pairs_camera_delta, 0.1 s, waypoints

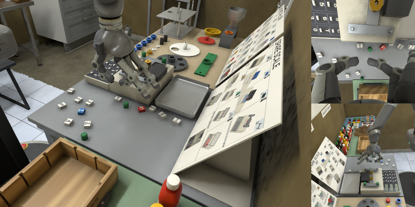R -125 -68 674, -3 79 61, 90 29 -33, 21, tips 0 -23 158, 30 124 157, 0 21 160, -30 124 157. Camera 470, 7 -77 -63

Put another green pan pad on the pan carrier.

position x=-24 y=+42 z=-32 rotation rx=-0.5 ry=+0.5 rz=-0.3 grip=-1 thumb thumb_x=+0 thumb_y=+0 thumb_z=+0 index index_x=+0 index_y=-1 index_z=+1 middle middle_x=+0 middle_y=+0 middle_z=+1 ring ring_x=+0 ring_y=+0 ring_z=+0
